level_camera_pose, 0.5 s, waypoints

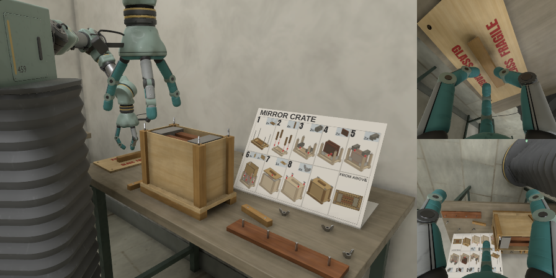R -126 101 635, 0 100 0, -31 0 95, 142, tips 0 -82 146, 71 41 147, -71 41 147. L -349 393 1347, 0 100 -1, 70 0 -72, 30, tips 0 24 147, 20 -11 146, -20 -11 146. Base. Camera 1261, 0 26 97, 100 1 0
R469525409500600500469500595142t500500500i500500500m500500500 L413598587500600499570500428030t500500500i500500500m500500500 B500500500

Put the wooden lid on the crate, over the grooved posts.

L413609587500600499570500428047t500508500i508495500m492496501
